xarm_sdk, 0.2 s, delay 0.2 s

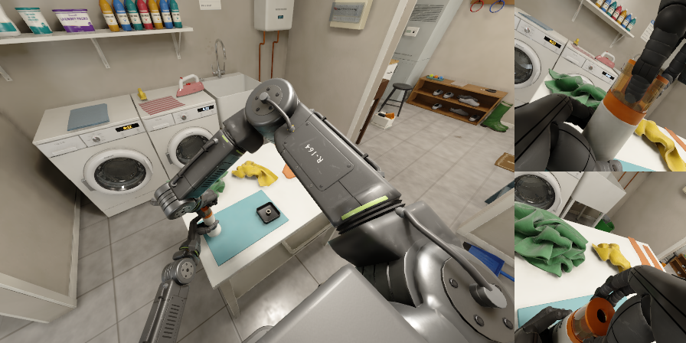R 515 -91 156, 0 0 -100, 65 -76 0, 30, tips 8 16 104, 22 60 105, 5 59 105, -9 36 47, -18 36 43. L 518 -104 78, 21 -94 -26, -98 -21 -2, 24, tips 15 -19 104, 21 -55 105, 7 -57 106, -9 -37 48, -18 -35 43. Base. Head -33 43. Camera 124 -45 663, 61 -39 -69, -54 -84 0
right.set_servo_cartesian([514.7, -90.7, 155.8, 179.8, -0.2, 40.8])
right.set_gripper_position(319)
right.move_thumb(8.0, 16.4, 104.3)
right.move_index(22.0, 59.7, 105.3)
right.move_middle(5.2, 58.9, 104.7)
right.move_ring(-8.9, 35.8, 46.8)
right.move_little(-18.5, 35.6, 42.7)
left.set_servo_cartesian([518.0, -103.7, 78.2, -176.3, -75.2, -81.5])
left.set_gripper_position(257)
left.move_thumb(14.6, -18.7, 104.2)
left.move_index(20.8, -54.5, 105.1)
left.move_middle(6.7, -57.0, 105.8)
left.move_ring(-8.5, -37.1, 47.6)
left.move_little(-18.1, -35.1, 43.2)
base.move(0.0, 0.0, 0.0)
head.move(-32.7, 43.3)

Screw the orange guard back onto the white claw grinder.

right.set_servo_cartesian([513.1, -95.4, 188.1, 179.4, -0.4, 56.0])
right.set_gripper_position(404)
right.move_thumb(9.4, 11.3, 103.3)
right.move_index(21.4, 66.1, 105.3)
right.move_middle(5.0, 65.5, 104.7)
right.move_ring(-9.0, 35.9, 47.7)
right.move_little(-18.3, 34.6, 43.6)
left.set_servo_cartesian([516.9, -98.8, 79.4, -176.4, -75.5, -80.9])
left.set_gripper_position(346)
left.move_thumb(14.4, -13.1, 103.7)
left.move_index(20.8, -61.7, 104.6)
left.move_middle(6.7, -63.5, 104.7)
left.move_ring(-8.5, -36.2, 49.4)
left.move_little(-18.4, -35.0, 43.5)
head.move(-32.6, 43.3)
